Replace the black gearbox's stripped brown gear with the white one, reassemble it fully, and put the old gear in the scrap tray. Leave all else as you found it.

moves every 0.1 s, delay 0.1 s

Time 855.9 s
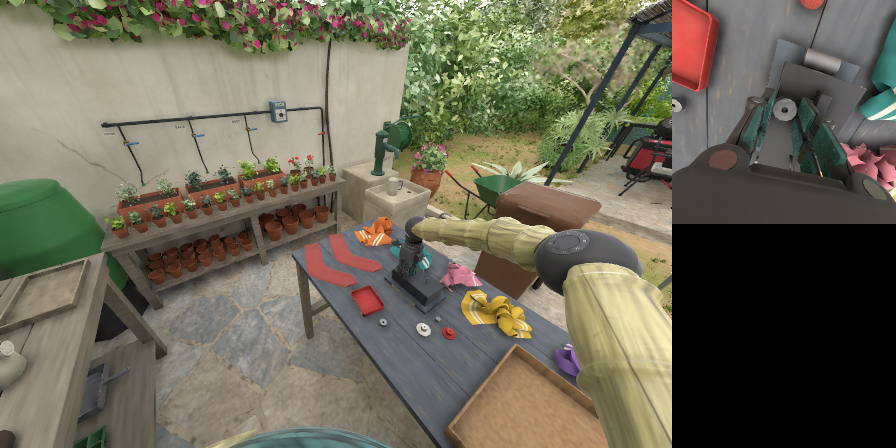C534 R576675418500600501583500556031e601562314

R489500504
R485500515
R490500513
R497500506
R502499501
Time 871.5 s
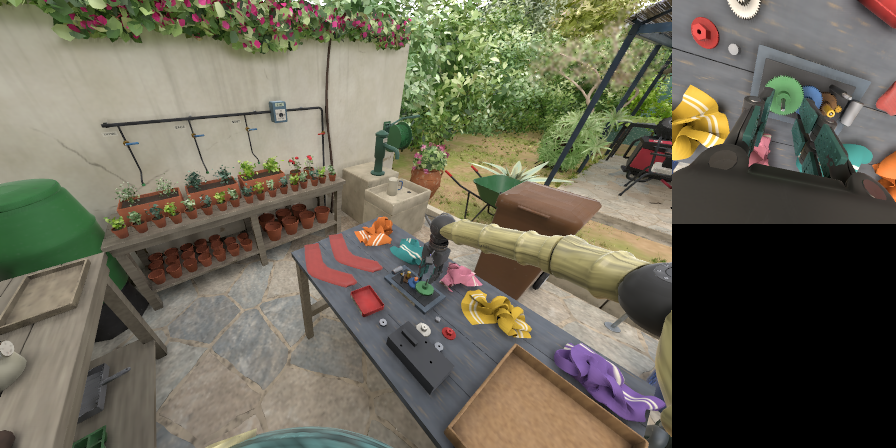C534 R593668409500600500444500583036e625569301

R500524500
R500529501
R500526500
R500517500
R500508500
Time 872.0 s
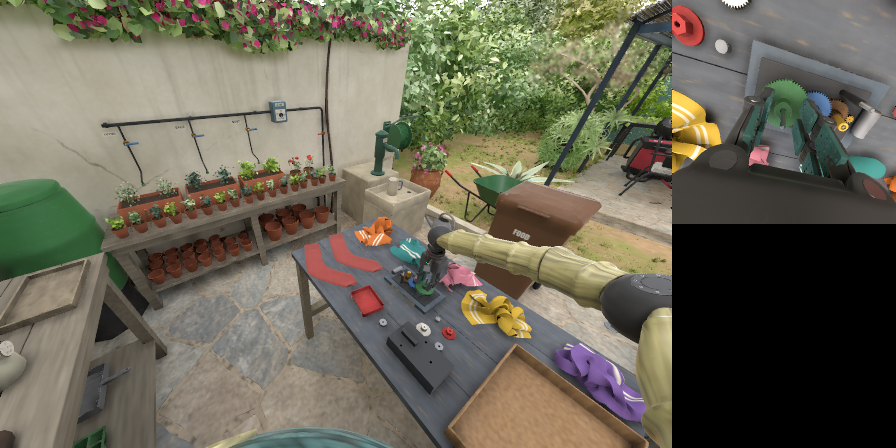C534 R594680409500600499444501583036e623577302

R500503500
hold
R499500499500500500478
hold
R500500500
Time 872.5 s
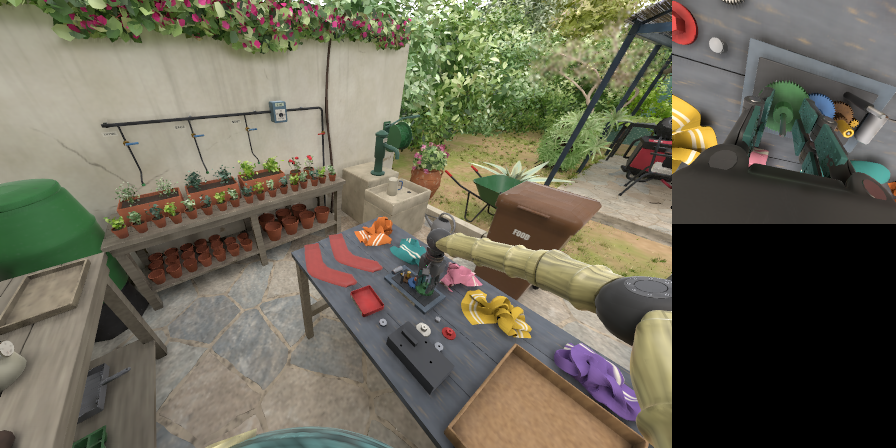C534 R593682409500600500444500583030e623578302

hold
hold
hold
R500492501500500500504
R500483501
R500470501
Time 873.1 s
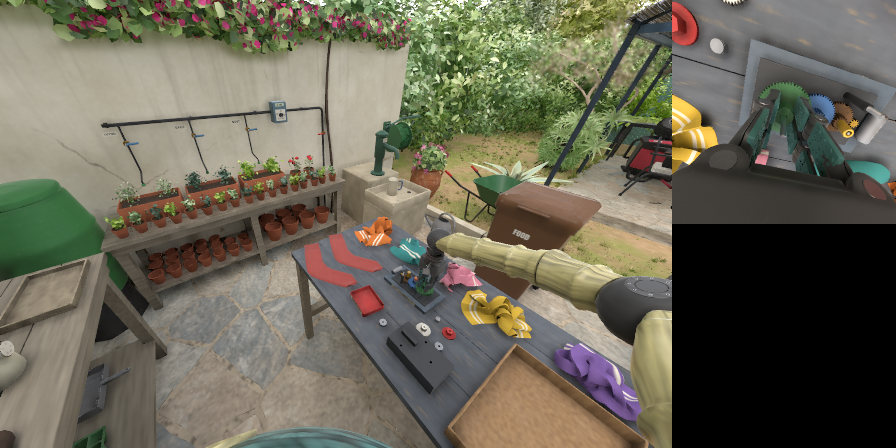C534 R593679409500600499444501583021e623576302

R500461500
R501459499501500500500
R504465495
R513481484
R521500473
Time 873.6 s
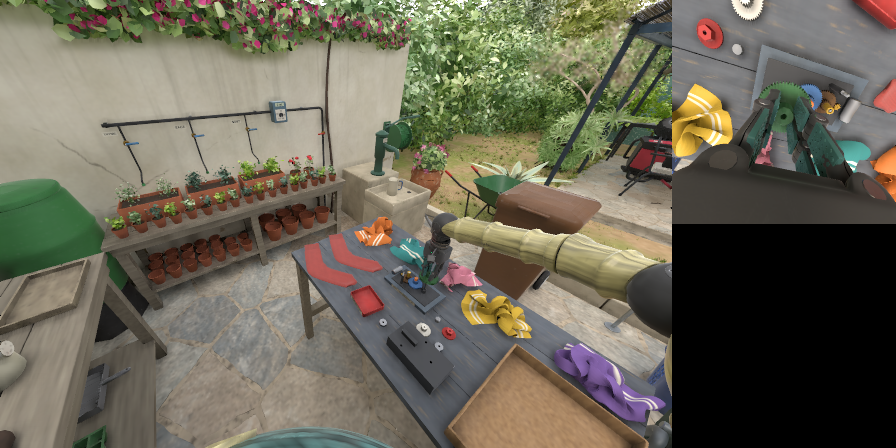C534 R595662407500600500444500583021e629564297

R527521467e527499475
R529537465
R527548466
R524550470
R516545479
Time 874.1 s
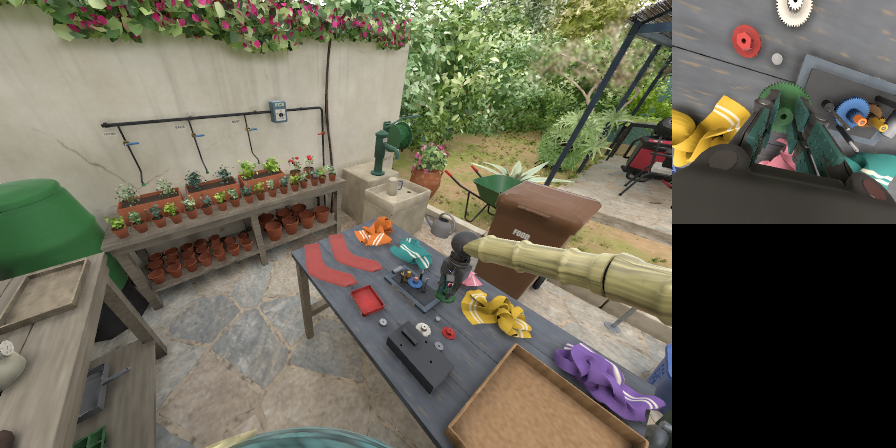C534 R610681388500600500444500583021e642570285

R508537489
R502525496
R500515499
R499507500
hold
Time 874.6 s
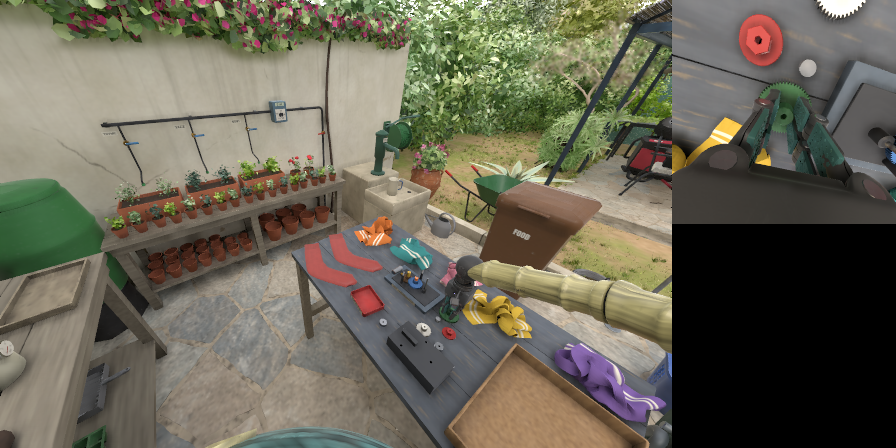C534 R613694385500600500444500583021e643577285

hold
R500501500500500500515
hold
hold
hold
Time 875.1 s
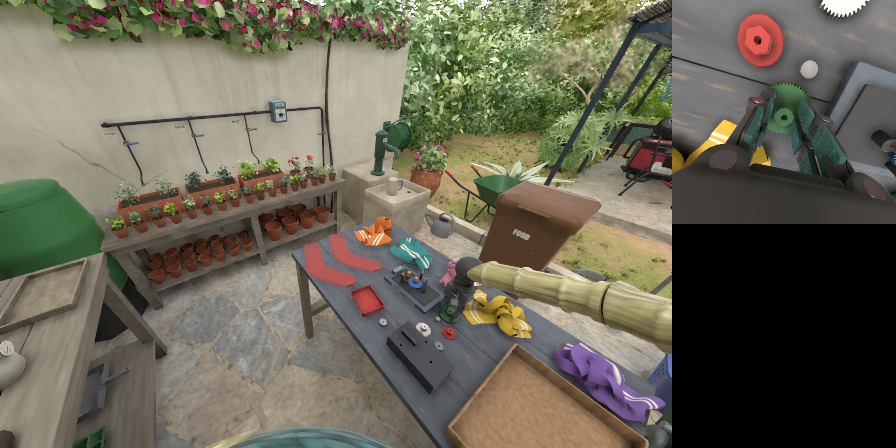C534 R612694385500600500444500583036e643578285

R500494500
R500488500
R498476503
R493464508
R486456518500500500490
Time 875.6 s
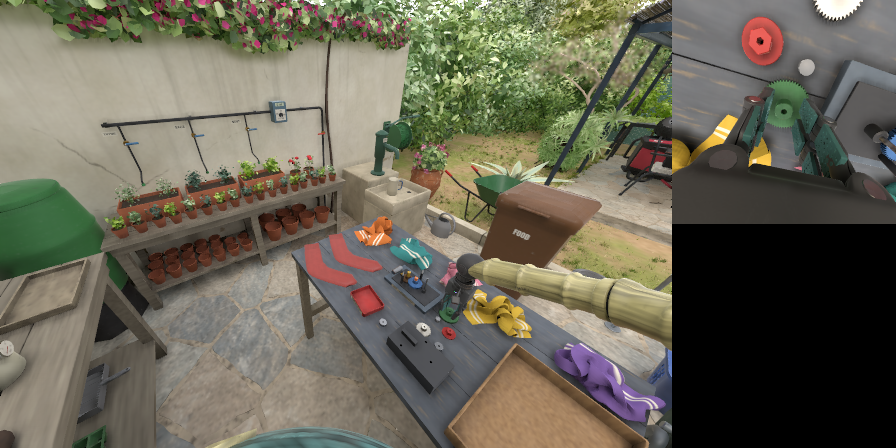C534 R612687386500600500444500583036e643572284

R477454529
R470462538
R465472546
R464485547
R465494545
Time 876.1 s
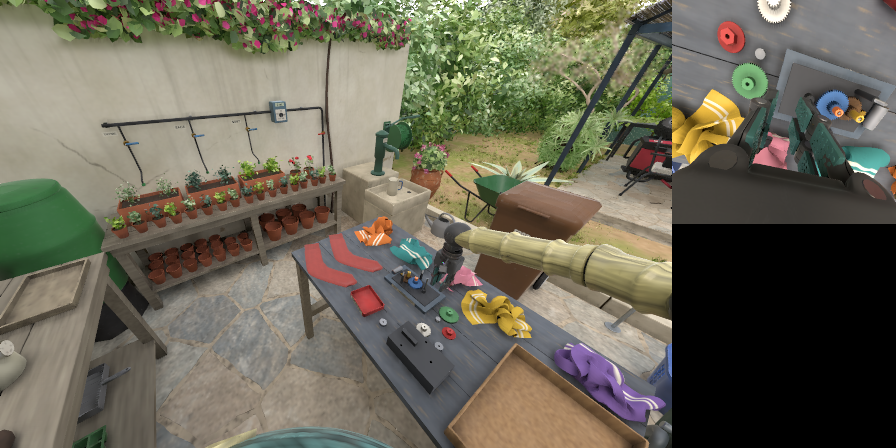C534 R598667405500600500444500583026e627568299

R472501535
R481504524
R490504513
R496502505
hold
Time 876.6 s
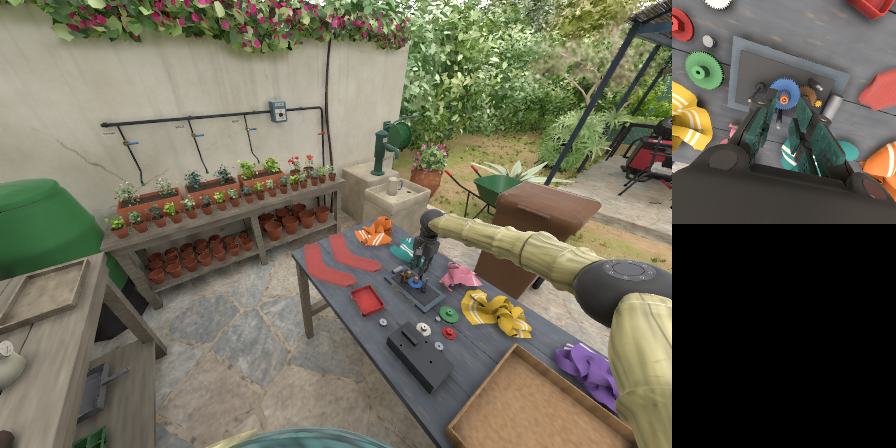C534 R586667419500600499444500583026e615573308

hold
hold
hold
R502500499
R503500499
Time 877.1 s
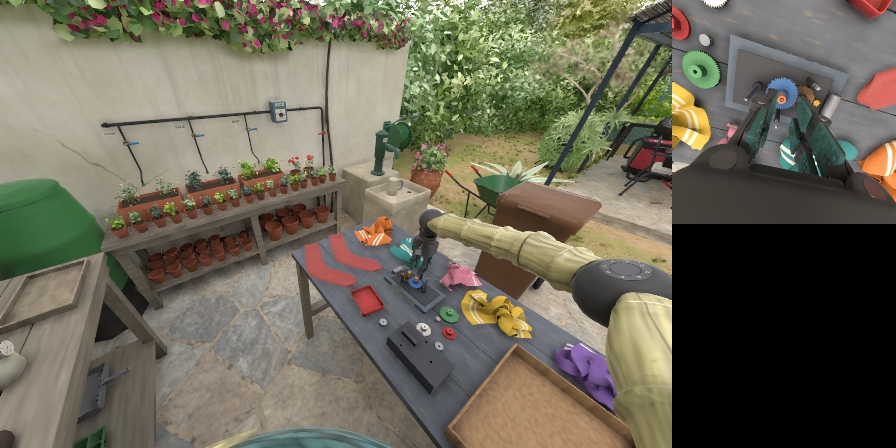C534 R587667419500600500444500583026e615573308

hold
hold
hold
R500506500
R500514499
R500524499e496510503
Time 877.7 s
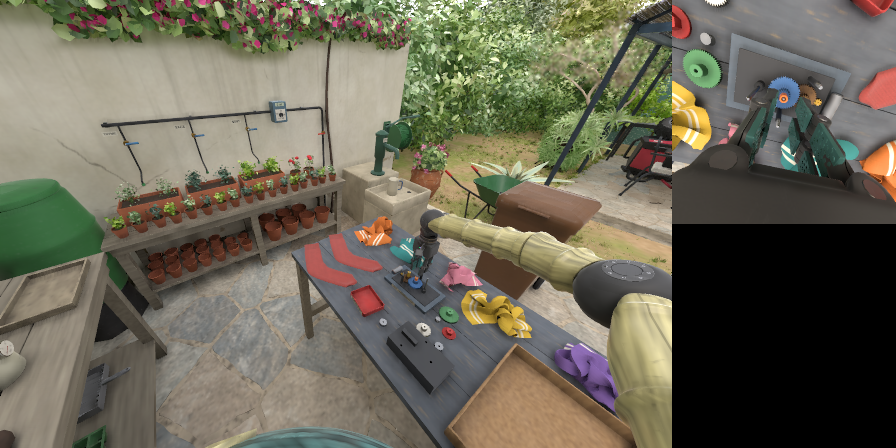C534 R587670419500600500444500583026e615575308

R500528499e495515505
R499524500e496513503
R499517500e497511502
R499508500
R500503500
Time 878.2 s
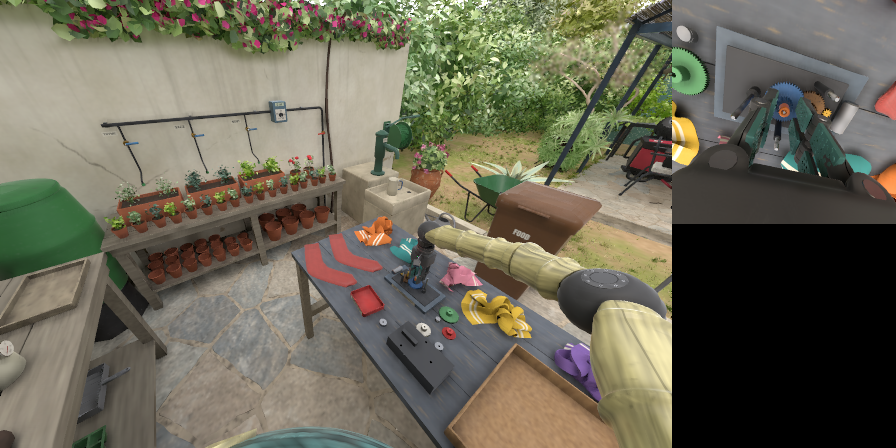C534 R587681418500600500444500583026e613581309

R500500500
hold
R500499500500500500474
hold
hold
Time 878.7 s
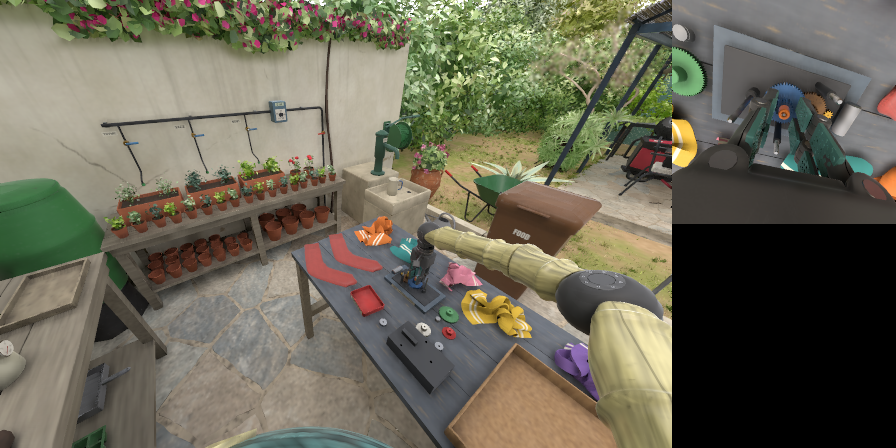C534 R587681418500600500444500583009e613581309

hold
hold
hold
R500493500
R500484500
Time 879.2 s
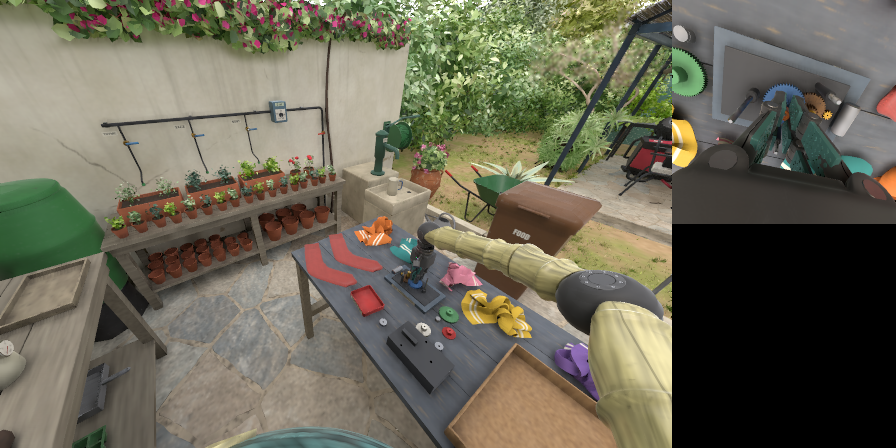C534 R587680418500600500444500583008e613580309

R498471497
R494465493
R488471485
R481487477
R476505471
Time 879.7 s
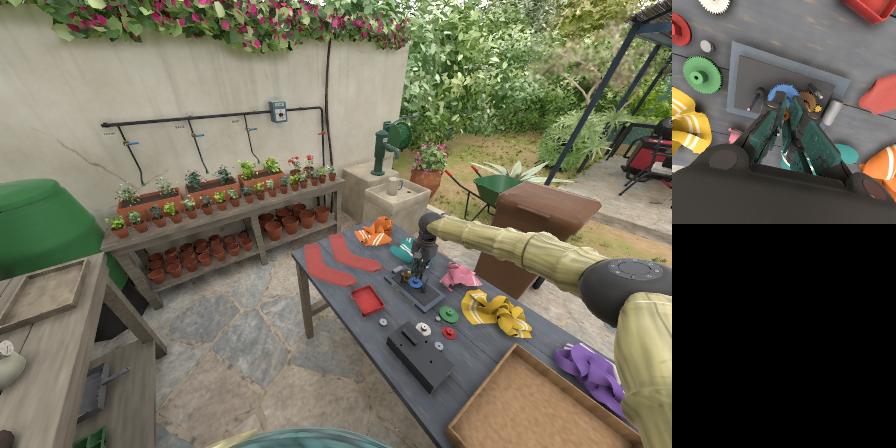C534 R584667414500600501444500583008e619569305

R472518466
R467527461
R464531458e504500498
R465534459e502503499
R468535462e499505501
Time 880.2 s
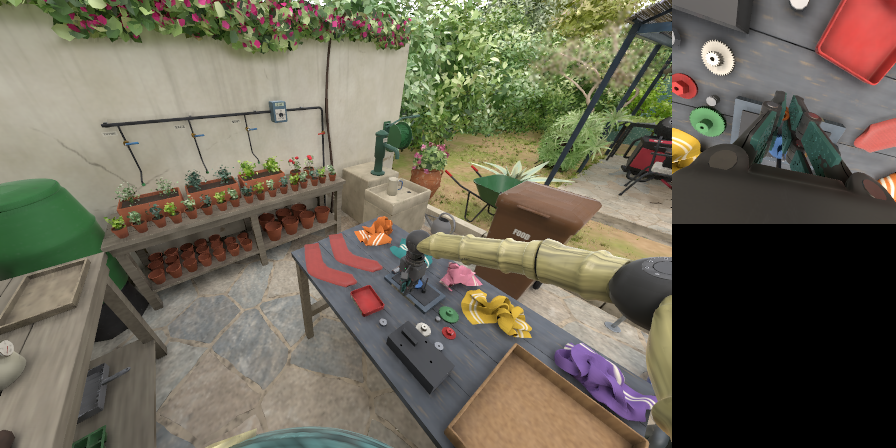C534 R565681392500600501444500583008e622568303

R477535471e498513503
R487531484e497516504
R494524494
R498516498
R500506500
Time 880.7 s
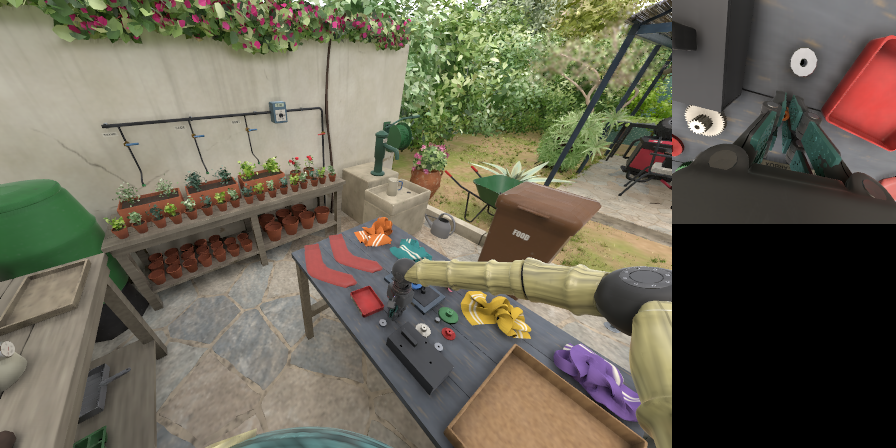C534 R558697383500600500444500583008e621575304

hold
hold
R500501500500500500518
hold
hold
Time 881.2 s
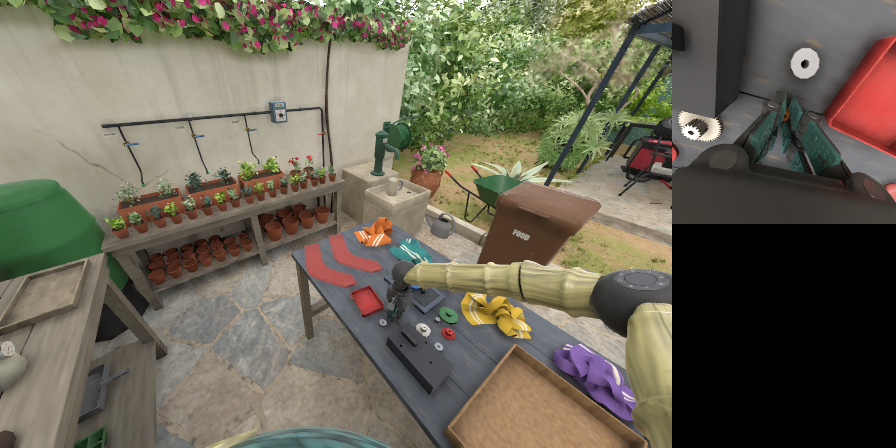C534 R558697383500600500444500583014e621575304

hold
R499496500
R499490500
R502481504
R505472510
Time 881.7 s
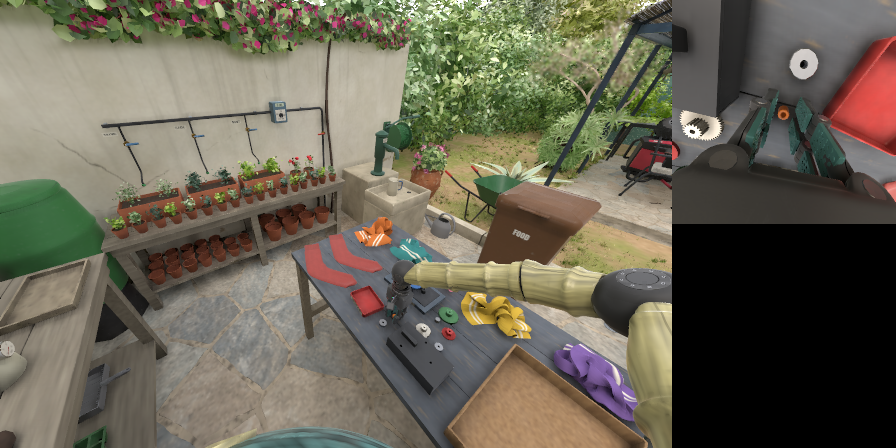C534 R558695383500600500444500583026e621573303

R511467519
R517467531
R522469540
R524471545
R525475547
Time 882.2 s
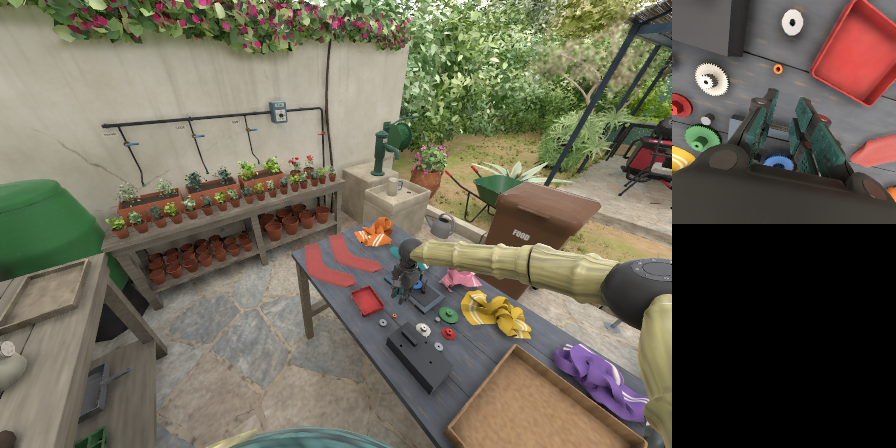C534 R566678399500600500444500583026e619569305

R526480547
R525485545
R522491541
R517495533
R511498522
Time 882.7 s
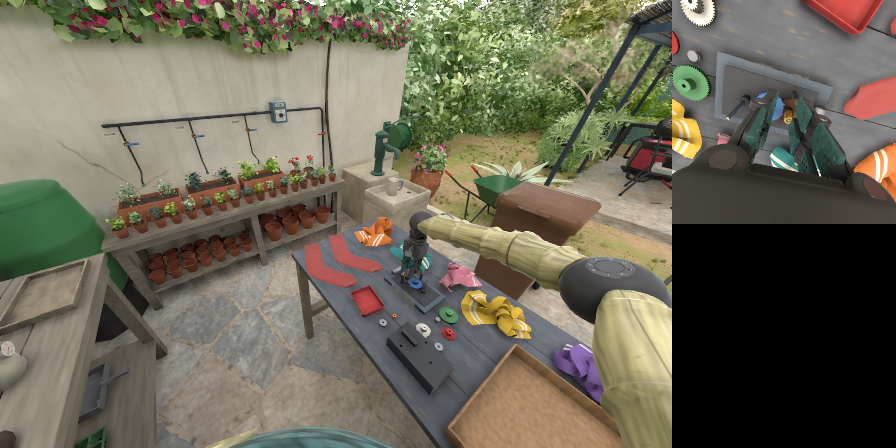C534 R579669422499600499444500583026e607577312

R506499511
R502499504
hold
R500500500
hold
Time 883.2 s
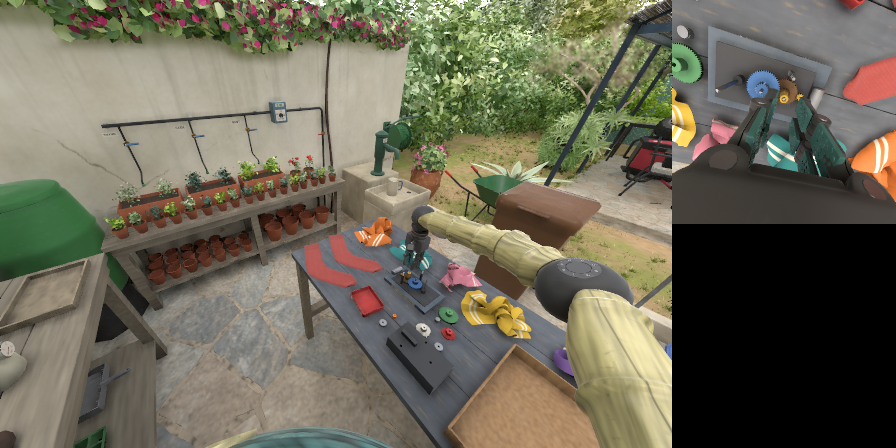C534 R582668427500600500444500583026e605578314

R500504500
R500511500
R500519500
R500527499
R499527499
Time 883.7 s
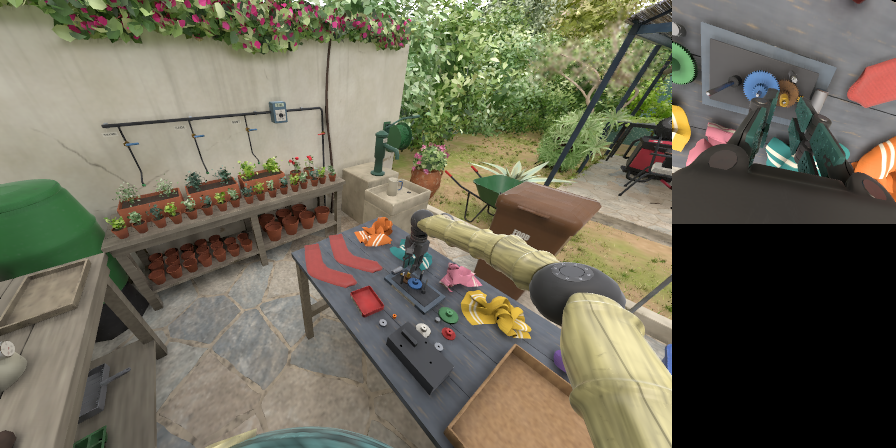C534 R582678427500600500444500583026e604583314

R499521500
R499512500
R499506500
hold
R500500500
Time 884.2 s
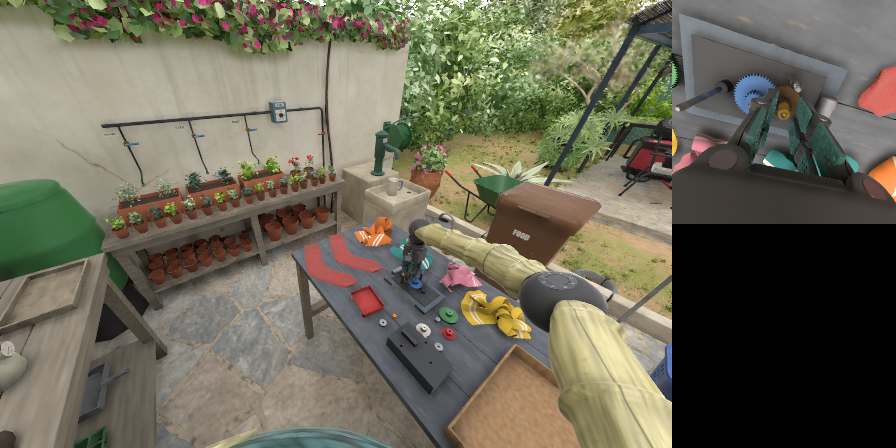C534 R582683427500600500444500583026e602587315

R500500500500500500474
hold
hold
hold
hold
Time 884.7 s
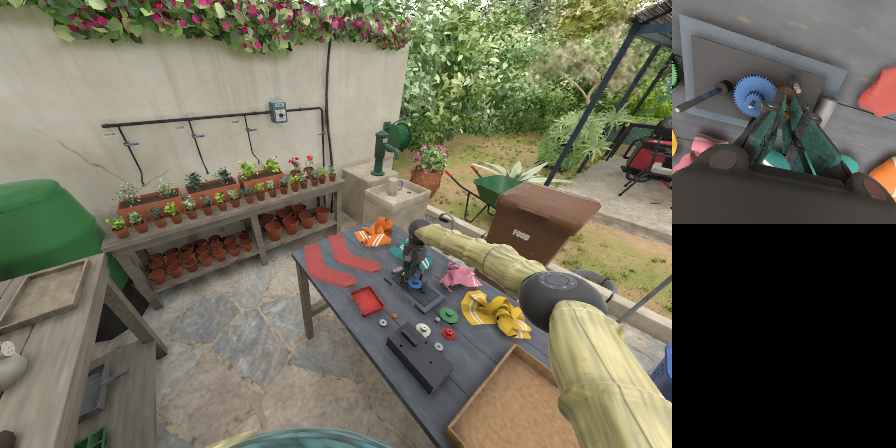C534 R582683427500600500444500583008e602588315

hold
R501493500
R501484500
R500472500
R500466498
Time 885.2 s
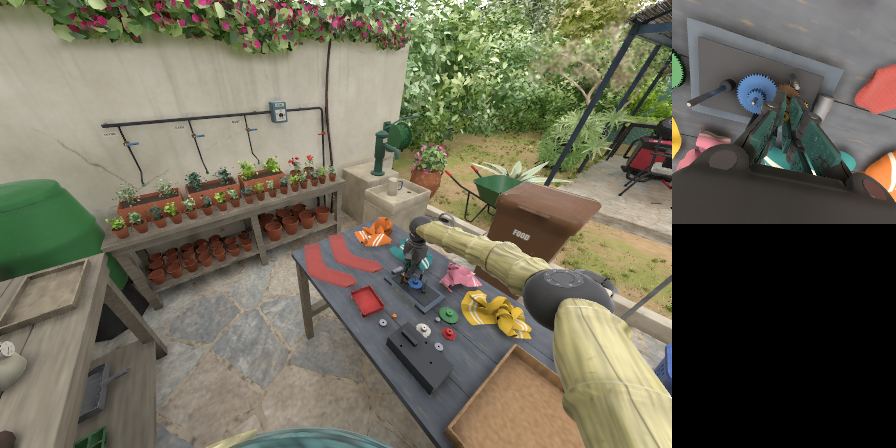C534 R581677427500600500444500583008e604584314

R498471489
R495485477e521474488
R493500464
R491512453
R490522447
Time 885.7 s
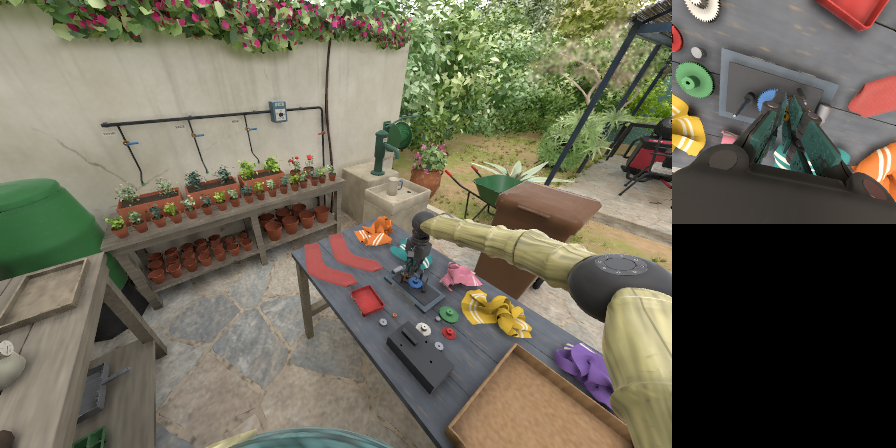C534 R578671409500600501444500583008e617570306

R489529446
R489533449
R490535454
R493534467
R496530482
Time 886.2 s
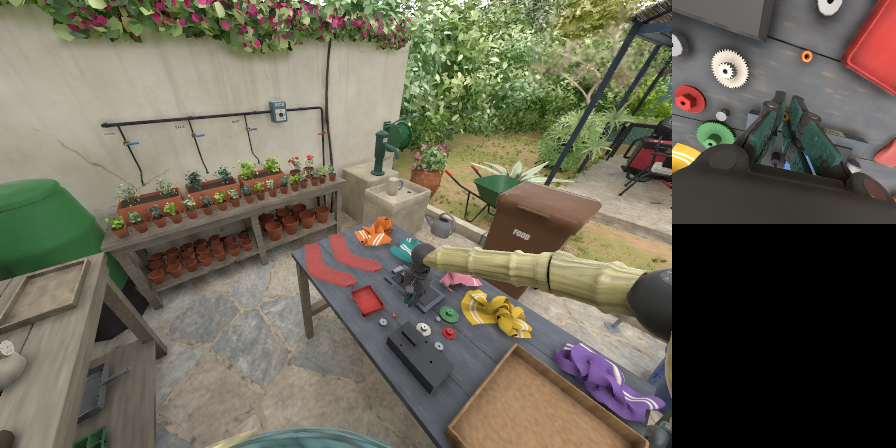C534 R574687388500600500444500583008e628570298

R498523493
R499515498
R500507500
hold
hold
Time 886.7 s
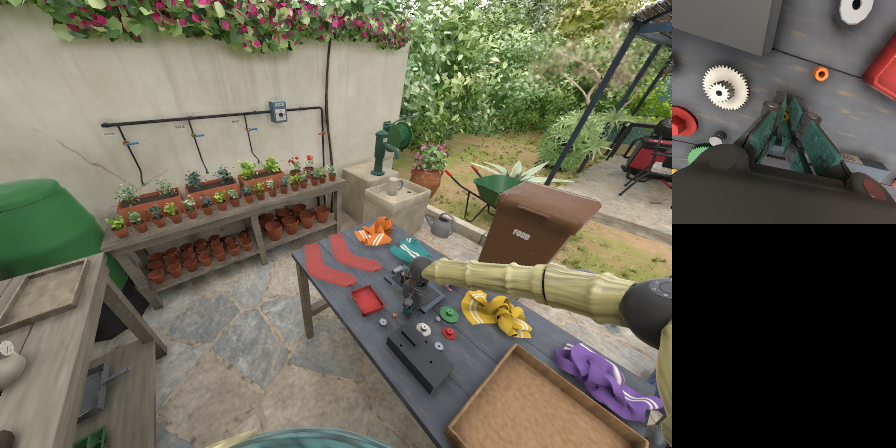C534 R573694386500600500444500583008e628575299

hold
R499500500500500500518
hold
R500500500
hold
R500496500
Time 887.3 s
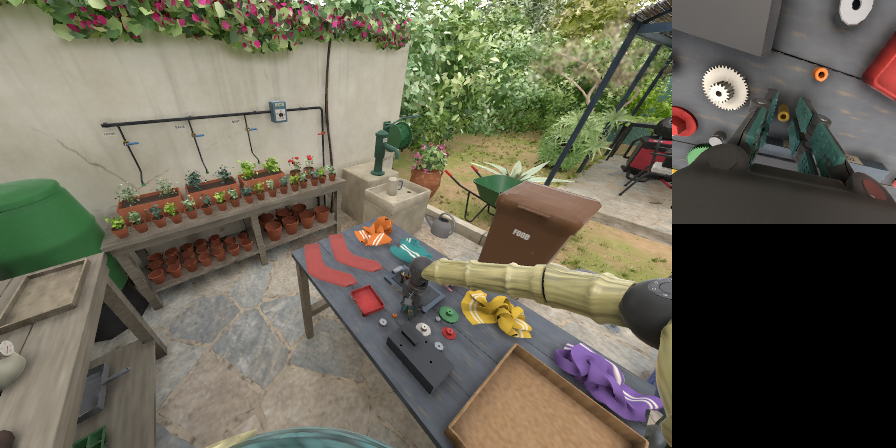C534 R573694386500600500444500583026e628575299

R500490500
R501480504
R504470509
R508463519500500500508
R513461530
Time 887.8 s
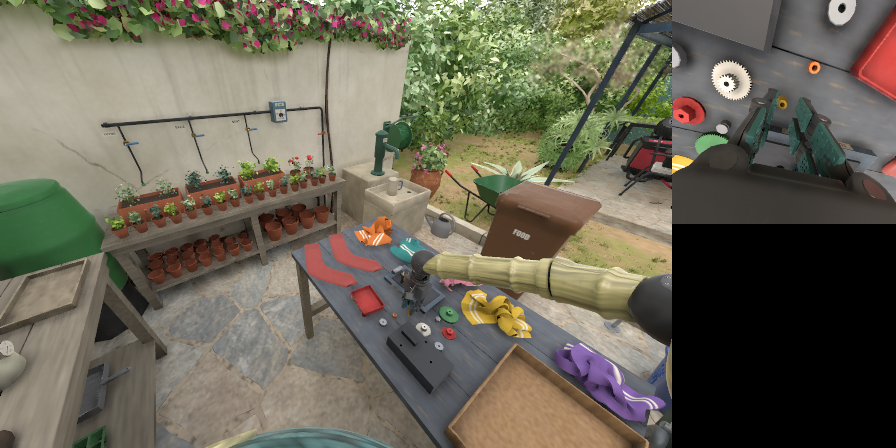C534 R574684389500600500444500583027e628569298

R517462540
R519466544
R518474544
R517486541
R513497532
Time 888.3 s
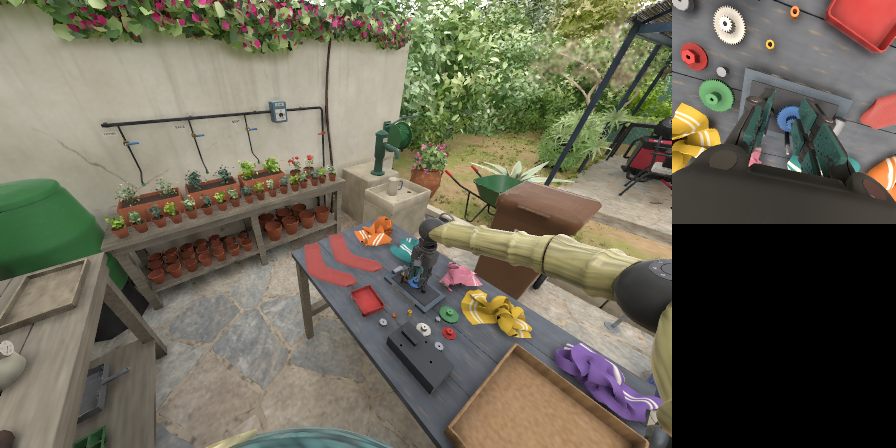C534 R584667410499600500444500583034e620570305

R509502522
R505503512
R502502504
hold
hold
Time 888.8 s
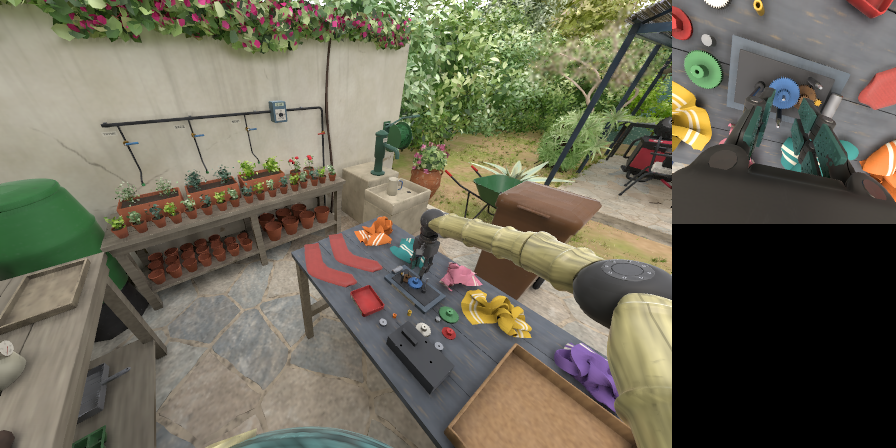C534 R587667419499600500444500583034e615573308

hold
R499505500
R499511500e496504504
R499520500
R500526500
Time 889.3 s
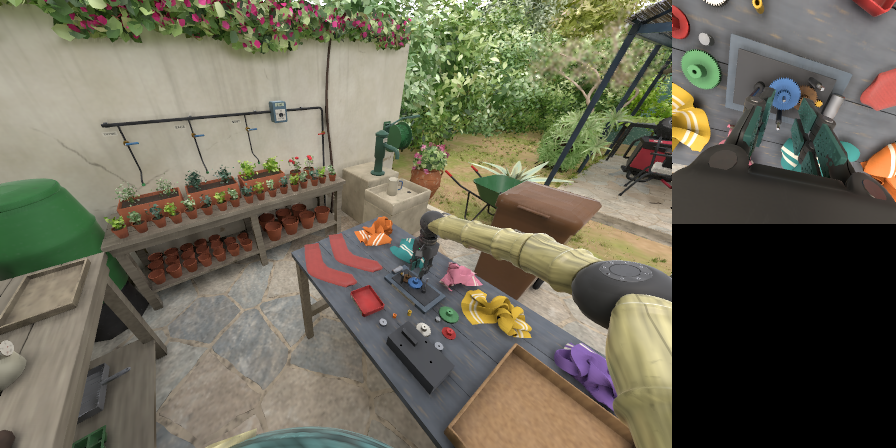C534 R587671419500600500444500583034e614575308

R500529499
R500525500
R499520500
R499513500
R500507500
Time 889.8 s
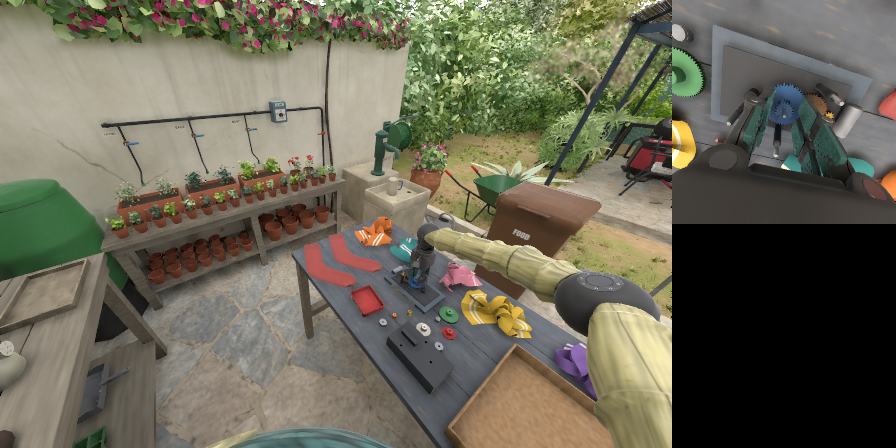C534 R587684419500600500444500583034e612583309

hold
hold
R500500500500500500477
hold
hold
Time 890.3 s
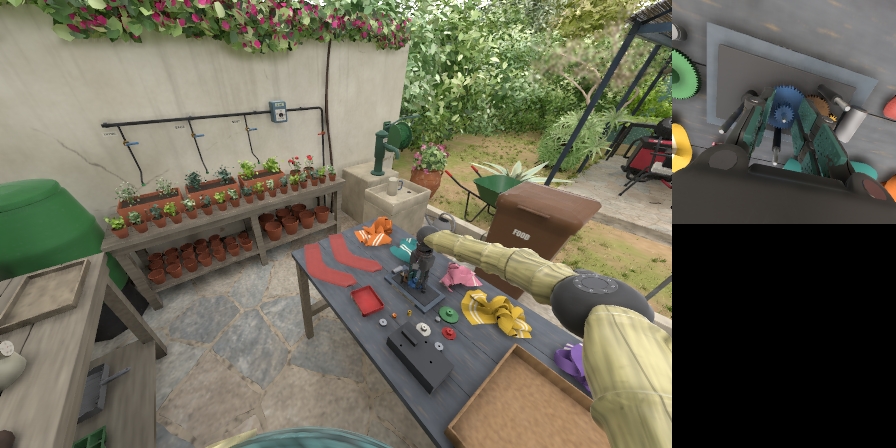C534 R587685419500600500444500583031e612584309

hold
hold
hold
R500493500500500500492
R500485500
R500475500
